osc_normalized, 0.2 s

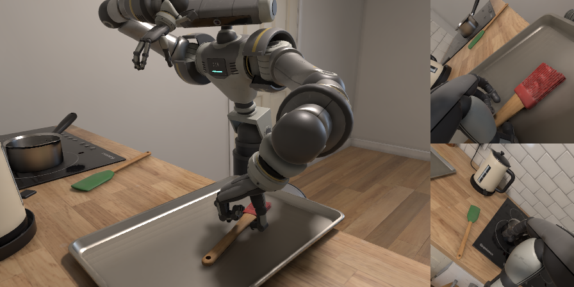R 468 5 254, 0 0 -100, 100 0 0, 81, tips 13 -10 103, 18 89 104, 3 90 105, -11 90 102, -24 88 86. L 641 487 5, 0 0 -100, -23 97 0, 21, tips 14 -17 91, 13 -64 91, 5 -37 60, -8 -34 53, -18 -33 48. Camera 1010 820 307, -66 -70 -29, -72 69 -3

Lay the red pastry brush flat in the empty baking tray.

[0.000, 0.000, 0.000, 0.000, 0.000, 0.000, -1.00, 0.000, 0.000, 0.000, 0.000, 0.000, 0.000, 0.000, 0.000, 0.000, 0.000, 0.000, 0.000, 0.000, 0.000, 0.000, 0.006, -0.033, 0.134, 0.000, 0.000, 0.000, 0.51, 0.000, 0.000, 0.000, 0.003, 0.025, 0.000, 0.000, 0.005, 0.013, 0.000, 0.000, 0.000, 0.000, 0.000, 0.000]
